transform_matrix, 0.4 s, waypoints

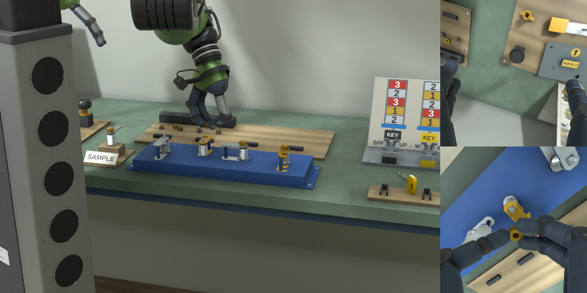R 273 -124 81, 2 8 -100, 19 98 8, 7, tips 0 -12 129, 12 11 130, -12 12 131. L 243 297 216, 8 -12 -99, -57 81 -15, 126, tips 0 75 145, 12 -74 147, -12 -74 147. Base. Camera -737 -1037 552, 70 62 -35, 65 -76 -1
right matrix: -0.981 0.191 0.016 0.273 0.192 0.978 0.078 -0.124 0.000 0.080 -0.997 0.081; gripper: 0.007; thumb: 0.000 -0.012 0.129; index: 0.012 0.011 0.130; middle: -0.012 0.012 0.131
left matrix: -0.821 -0.566 0.082 0.243 -0.572 0.812 -0.120 0.297 0.001 -0.146 -0.989 0.216; gripper: 0.126; thumb: 0.000 0.075 0.145; index: 0.012 -0.074 0.147; middle: -0.012 -0.074 0.147
base: 0.000 0.000 0.000

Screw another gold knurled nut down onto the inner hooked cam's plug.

right matrix: -1.000 -0.005 -0.002 0.255 -0.005 0.998 0.066 -0.121 0.002 0.066 -0.998 0.069; gripper: 0.000; thumb: 0.000 -0.009 0.127; index: 0.012 0.009 0.129; middle: -0.012 0.008 0.129
left matrix: -0.821 -0.566 0.082 0.243 -0.572 0.812 -0.120 0.297 0.001 -0.145 -0.989 0.216
